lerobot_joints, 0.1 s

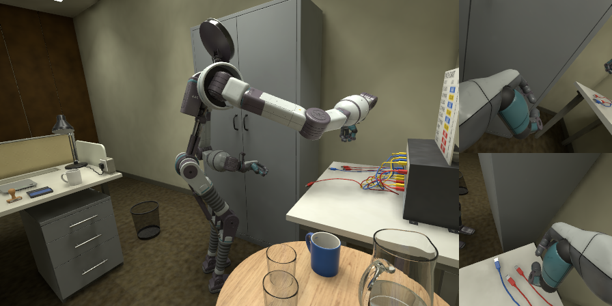R joints 77 37 -42 69 80 -95 -53, 785 -314 935, -19 -19 -96, 22 95 -23, 7, tips 24 39 133, 26 78 135, 9 54 93. L joints 19 21 -80 117 -64 -87 154, 345 -118 755, 68 -54 -49, -61 -79 1, 5, tips 24 -40 133, 26 -77 135, 8 -54 93. Torso joints 492. Base. Camera -305 -1346 1251, 30 92 -24, 94 -33 -7
{"right_j1.pos": 77.3, "right_j2.pos": 37.5, "right_j3.pos": -41.9, "right_j4.pos": 69.4, "right_j5.pos": 79.6, "right_j6.pos": -95.4, "right_j7.pos": -53.2, "right_grip.pos": 6, "right_thumb_x.pos": 24.0, "right_thumb_y.pos": 38.7, "right_thumb_z.pos": 133.2, "right_index_x.pos": 26.2, "right_index_y.pos": 77.9, "right_index_z.pos": 135.4, "right_middle_x.pos": 8.8, "right_middle_y.pos": 54.0, "right_middle_z.pos": 93.0, "left_j1.pos": 19.3, "left_j2.pos": 21.4, "left_j3.pos": -80.3, "left_j4.pos": 117.0, "left_j5.pos": -64.4, "left_j6.pos": -86.7, "left_j7.pos": 154.0, "left_grip.pos": 4, "left_thumb_x.pos": 24.1, "left_thumb_y.pos": -40.1, "left_thumb_z.pos": 133.2, "left_index_x.pos": 26.4, "left_index_y.pos": -77.0, "left_index_z.pos": 135.0, "left_middle_x.pos": 8.4, "left_middle_y.pos": -54.1, "left_middle_z.pos": 92.6, "t1.pos": 492.4, "forward.pos": 0.0, "left.pos": 0.0, "turn_left.pos": 0.0}

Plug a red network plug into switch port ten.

{"right_j1.pos": 72.8, "right_j2.pos": 36.5, "right_j3.pos": -35.0, "right_j4.pos": 67.2, "right_j5.pos": 82.5, "right_j6.pos": -94.1, "right_j7.pos": -45.9, "right_grip.pos": 6, "right_thumb_x.pos": 24.1, "right_thumb_y.pos": 38.8, "right_thumb_z.pos": 133.2, "right_index_x.pos": 26.1, "right_index_y.pos": 77.7, "right_index_z.pos": 135.4, "right_middle_x.pos": 8.8, "right_middle_y.pos": 54.1, "right_middle_z.pos": 92.4, "left_j1.pos": 19.3, "left_j2.pos": 21.4, "left_j3.pos": -80.3, "left_j4.pos": 116.9, "left_j5.pos": -64.4, "left_j6.pos": -86.7, "left_j7.pos": 154.0, "left_grip.pos": 4, "left_thumb_x.pos": 23.6, "left_thumb_y.pos": -40.2, "left_thumb_z.pos": 133.3, "left_index_x.pos": 25.6, "left_index_y.pos": -77.0, "left_index_z.pos": 135.8, "left_middle_x.pos": 8.4, "left_middle_y.pos": -54.4, "left_middle_z.pos": 92.1, "t1.pos": 492.7, "forward.pos": 0.0, "left.pos": -0.1, "turn_left.pos": 0.0}
